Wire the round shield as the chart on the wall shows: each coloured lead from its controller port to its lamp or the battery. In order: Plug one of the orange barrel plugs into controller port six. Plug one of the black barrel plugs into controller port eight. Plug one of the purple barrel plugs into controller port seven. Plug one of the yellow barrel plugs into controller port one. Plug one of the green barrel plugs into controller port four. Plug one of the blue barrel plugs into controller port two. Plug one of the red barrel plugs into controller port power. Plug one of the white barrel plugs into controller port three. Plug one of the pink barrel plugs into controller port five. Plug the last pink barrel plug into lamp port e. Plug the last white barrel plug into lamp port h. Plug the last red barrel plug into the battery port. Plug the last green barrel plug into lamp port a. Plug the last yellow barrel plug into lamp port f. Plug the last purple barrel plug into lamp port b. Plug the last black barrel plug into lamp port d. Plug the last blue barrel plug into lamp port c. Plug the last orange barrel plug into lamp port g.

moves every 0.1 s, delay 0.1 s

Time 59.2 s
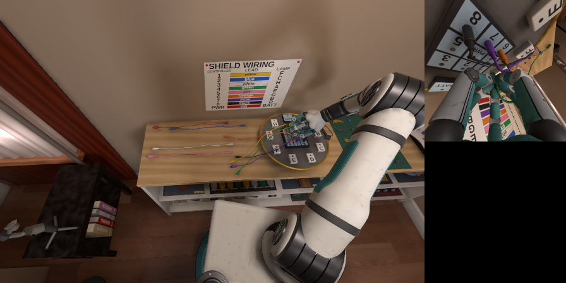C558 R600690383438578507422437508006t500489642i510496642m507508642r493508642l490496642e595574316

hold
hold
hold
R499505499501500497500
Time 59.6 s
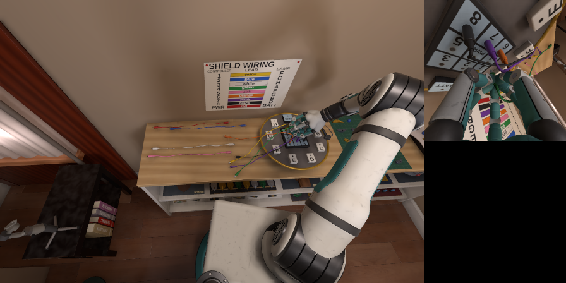C558 R600690383438578507422437508006t500489642i510496642m507508642r493508642l490496642e595574316

R499510499501501494500
R499510499501501495500
R500508499
R500508499
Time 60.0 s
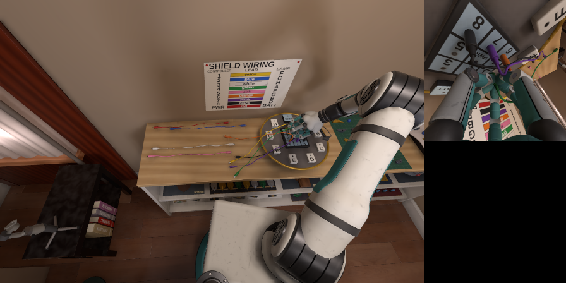C558 R600693383442581509419442508006t500489642i510497642m507508642r493508642l490496642e594573316

R500508499
R499508499
R499509499
R499509499
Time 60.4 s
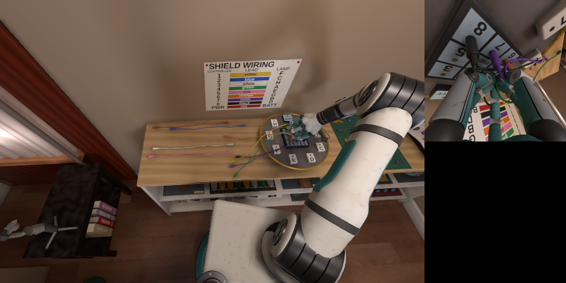C558 R600696384443582509419442508006t500489642i510497642m507509642r493508643l490497642e595574317

R499509499
hold
hold
hold
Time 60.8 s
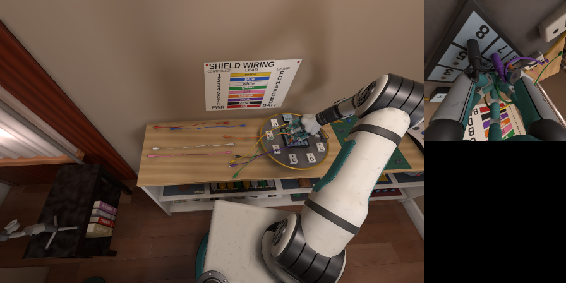C558 R600697384443582509419442508006t500489642i510497642m506509642r493508643l490497642e595575318

hold
hold
hold
hold
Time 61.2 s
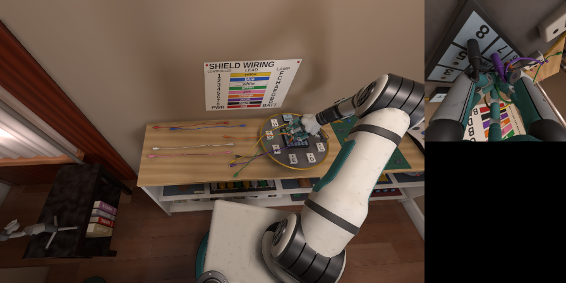C558 R600697384443582509419442508006t500489642i510497642m506509642r493508643l490497642e595575318

hold
R499502498t500514491i477507483m486481483r515481482l522507483
R499500498t500512493i480506486m487483486r513483485l520507486
Rt500507496i486504491m491488491r509489491l513505491
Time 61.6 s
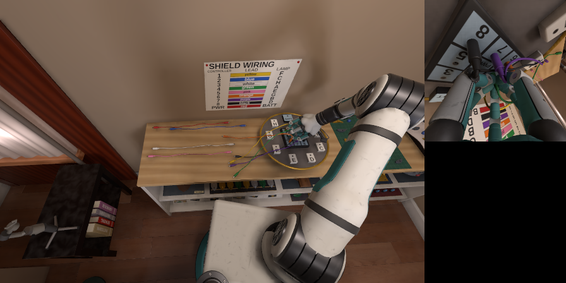C558 R600697384443582509419442508006t500489642i510497643m507509642r493508643l490497642e595575317

Rt500498501i499500499m499499499r502500499l501501499
Rt500491503i509497503m505507503r496508503l491497503
R499500499t500490504i510496504m506508504r495509504l490497504
Rt500490504i511496504m506509504r495509504l489497504
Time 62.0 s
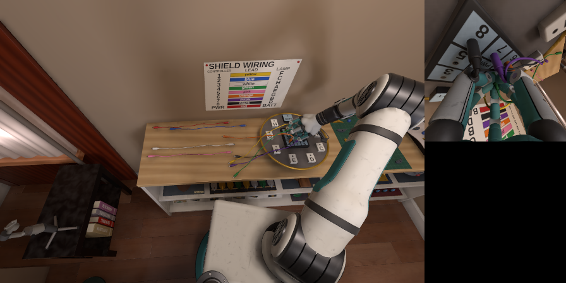C558 R600697383443582509419442508011t500486644i511497643m508511643r492510644l488496644e595575317

R500498498i512496504m504505502r497505502l494498502
R503485497t500496500i514496503m502503500r498503500l496499500
R507470497500500499500t500498500i511497503m500501500r499501500l499500500
R510458497499500493500t500497500i511497502m502502500r498502500l497499500
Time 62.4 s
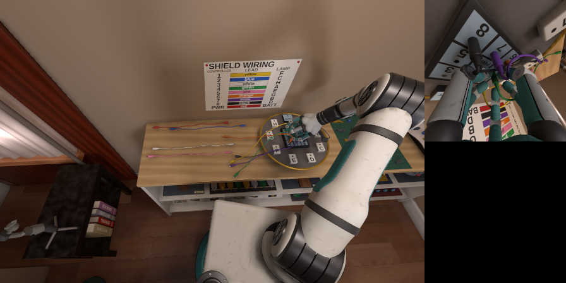C558 R600695383443582509419442508029t500477647i521493647m513518647r487518647l478493647e594574316

R508454498498499486500t500499500i500500499m501502500l498499500
R493462503497498480500t500497500i499500499m503503500r497503500l497499500
R476474508497498477500t500499500i496501499m501501500r499501500l499499500
R463488511497497482500t500496500i500500499m503504500r497504500l496499500
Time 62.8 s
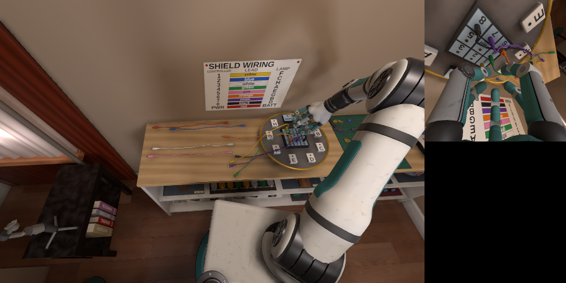C558 R602678383459591506409459508034t500474647i528491647m515520647r485520647l476492647e586560309

R458497513498496490500t500499500i499500500m501501500r499501500l498499500
R457502514499496495500t500496500i503499500m503504500r497504500l496499500
R457501513499496496500t500499500i501500500m501501500r499501500l499500500
R456501512499496496500t500496500i504499500m502504500r497504500l496499500
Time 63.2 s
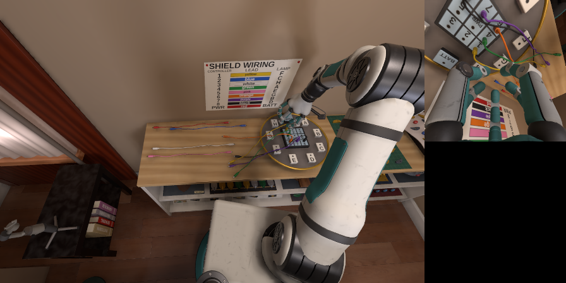C558 R586676389477597502403477504040t500472647i527491647m517523647r483523647l473491647e573555310

R456501513499496496500t500499500i501500500m500501500r499501500l499500500
R457503513499496496500t500496500i504499500m502503500r498503500l496498500
R460505512499495496500t500499500i501500500m501501500r500501500l499499500
R465514510499495496500t500496500i504499500m503503500r498503500l496498500
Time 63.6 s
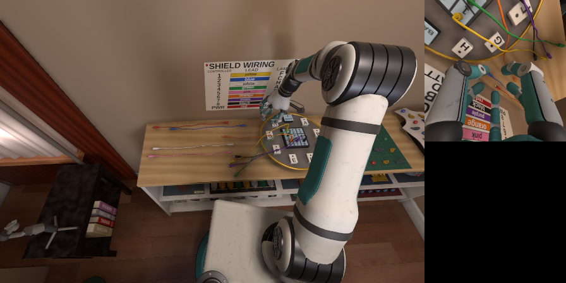C558 R567677395483599498401483499047t500469647i529490647m518525647r481525647l471491647e563556314

R470522509499496496500t500499500i501499500m501501500r499501500l499500500
R475531507499496496500t500496500i504498500m502503500r497503500l496499500
R478536507499496496500t500499500i501499500m500501500r499501500l499500500
R479539506499496496500t500496500i504499500m502503500r498503500l496499500
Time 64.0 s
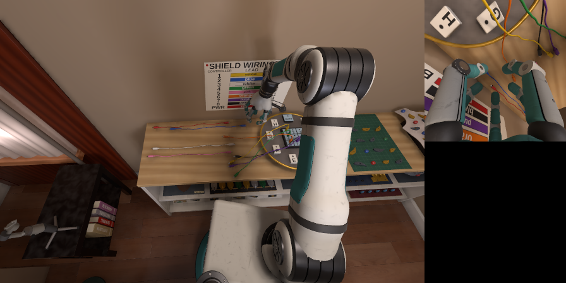C558 R554686399490599495401490492052t500466647i532489647m520527647r480527647l468489647e556562320

R479539506499496496500t500499500i501500500m501501500r500501500l499500500
R478538506499496496500t500496500i504499500m503504500r498504500l496499500
R479534505499496497500t500494500i506498500m504506500r496506500l494498500
R487520503t500491500i509497500m506508500r494508500l490497500
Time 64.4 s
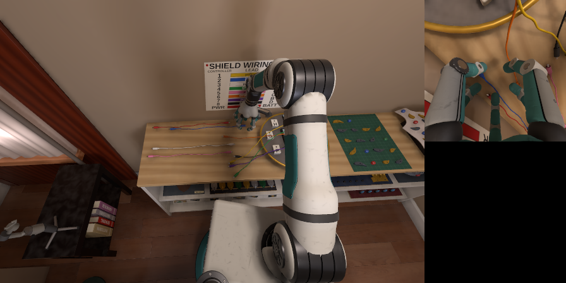C558 R544703402497600492401496486058t500463647i535489647m522530647r479530647l465489647e550574329

R496506501500499499500t500492500i509497500m505507500r494507500l491497500
hold
hold
hold
